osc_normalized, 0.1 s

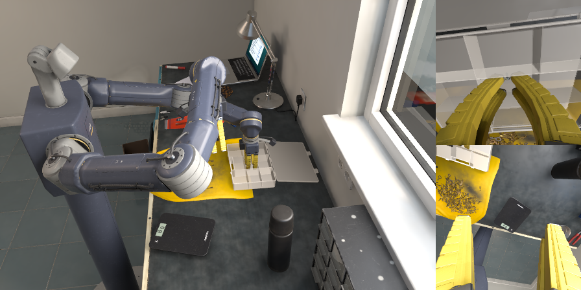R 485 -208 1253, 0 0 -100, 0 -100 0, 110. L 694 21 879, 0 0 -100, -18 -98 0, 11. Camera 286 -1154 2006, 17 76 -63, 96 -26 -6

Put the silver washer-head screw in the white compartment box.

[0.000, 0.000, 0.000, 0.000, 0.000, 0.000, -1.00, 0.003, 0.001, -0.005, 0.000, 0.000, 0.000, 0.84]
